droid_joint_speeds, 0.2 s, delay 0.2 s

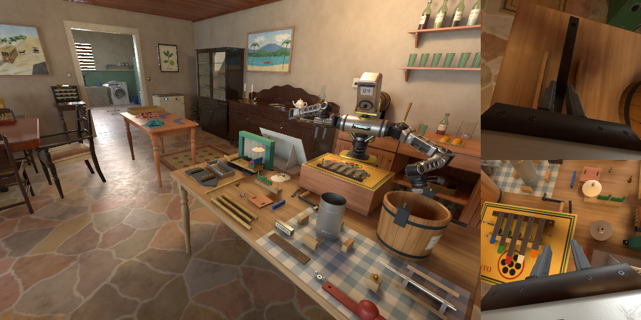R joints 101 58 -70 127 -96 92 58, 423 -184 320, 54 11 -84, 21 -98 0, 37. L joints 65 55 -71 85 -133 94 104, 508 440 82, 12 49 -87, 97 -23 0, 20. Torso joints 383. Base. Camera 1853 239 729, -74 -55 -39, -60 80 2

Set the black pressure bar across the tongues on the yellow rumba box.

[0.01, 0.00, 0.00, 0.00, 0.01, 0.01, 0.00, 0.66, 0.59, 0.03, -0.05, 0.06, 0.25, 0.44, -0.22, 1.00, -0.003, 0.000, 0.000, 0.00]
